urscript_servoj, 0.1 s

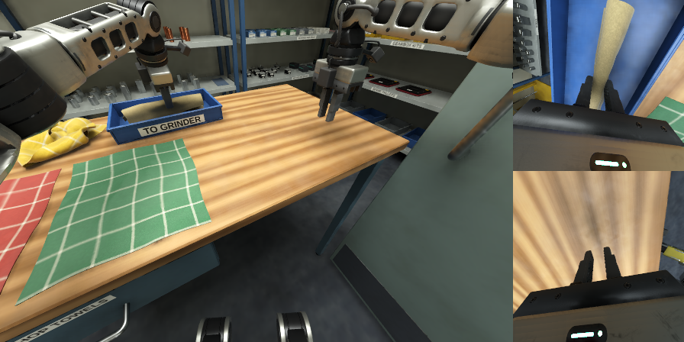R joints 113 28 -109 61 -69 94 -83, 558 -215 916, 0 0 -100, -91 -41 0, 21. L joints 101 15 -88 32 77 -87 -46, 676 247 917, 30 16 -94, -83 -44 -34, 22. Torso joints 242. Base. Head -3 43. Camera 123 -4 1121, 73 -4 -68, -5 -100 0
servoj([1.9807, 0.4900, -1.8970, 1.0726, -1.1988, 1.6373, -1.4534]) # right
rq_move(207) # right
servoj([1.7659, 0.2557, -1.5334, 0.5534, 1.3498, -1.5252, -0.8036]) # left
rq_move(203) # left
set_torso([0.242])
set_base([0.000, 0.000, 0.0000])
set_head([-0.0496, 0.7508])

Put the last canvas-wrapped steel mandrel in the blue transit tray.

servoj([1.9814, 0.4914, -1.8970, 1.0752, -1.1990, 1.6369, -1.4523]) # right
servoj([1.7678, 0.2596, -1.5332, 0.5645, 1.3493, -1.5289, -0.7976]) # left
rq_move(226) # left
set_head([-0.0470, 0.7508])
